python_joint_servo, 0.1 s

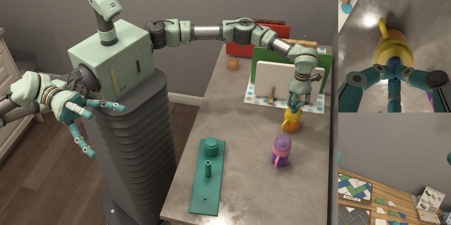R joints 17 102 29 134 -124 62 -60, 438 -344 598, 98 16 -14, 18 -98 12, 142, tips 0 -82 147, 71 41 147, -71 41 147. L joints 88 47 -92 51 -118 103 -22, 597 460 147, 1 -5 -100, 100 10 1, 2, tips 0 9 145, 6 -3 145, -10 -6 146. Torso joints 489. Base. Camera 1033 -629 1259, -53 46 -71, 72 69 -9
right.servo_j([0.302, 1.780, 0.505, 2.333, -2.159, 1.081, -1.039])
right.gripper.move(0.142)
right.move_thumb(0.000, -0.082, 0.147)
right.move_index(0.071, 0.041, 0.147)
right.move_middle(-0.071, 0.041, 0.147)
left.servo_j([1.532, 0.817, -1.606, 0.893, -2.064, 1.793, -0.388])
left.gripper.move(0.002)
left.move_thumb(0.000, 0.009, 0.145)
left.move_index(0.006, -0.003, 0.145)
left.move_middle(-0.010, -0.006, 0.146)
torso.move(0.489)
base.move(0.000, 0.000, 0.000)

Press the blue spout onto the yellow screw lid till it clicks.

right.servo_j([0.298, 1.782, 0.505, 2.332, -2.161, 1.077, -1.037])
left.servo_j([1.532, 0.813, -1.606, 0.886, -2.064, 1.793, -0.391])
left.gripper.move(0.018)
left.move_thumb(0.000, -0.011, 0.133)
left.move_index(-0.018, 0.010, 0.126)
left.move_middle(0.016, 0.010, 0.126)
